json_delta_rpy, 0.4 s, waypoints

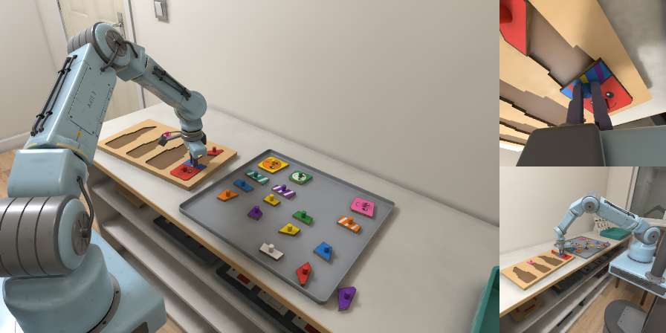R 580 282 37, 0 0 -100, -36 -93 0, 11. Base. Camera -11 -458 637, 64 54 -55, 66 -75 4

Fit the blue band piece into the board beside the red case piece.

{"arm": {"position": {"x": -0.1, "y": 1.6, "z": -1.1}, "rotation": {"roll": -0.2, "pitch": 0.0, "yaw": 0.1}, "grip": 0.37}}
